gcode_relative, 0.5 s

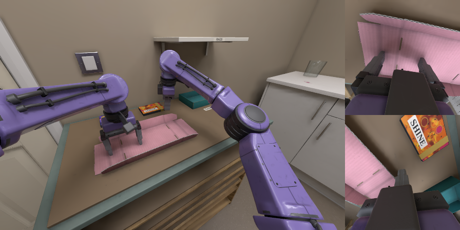R 634 -230 68, 14 2 -99, 94 -31 13, 0. L 499 -13 23, 1 0 -100, 9 -100 0, 94. Base. Camera 130 -36 353, 78 -34 -52, -40 -91 0

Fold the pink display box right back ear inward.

T1 G91 G1 X1.4 Y-0.3 Z-0.8 A-0.1 B-0.2 C0.1 S0.2
T2 G91 G1 X0.0 Y0.0 Z0.0 A0.0 B0.0 C0.0 S94.0
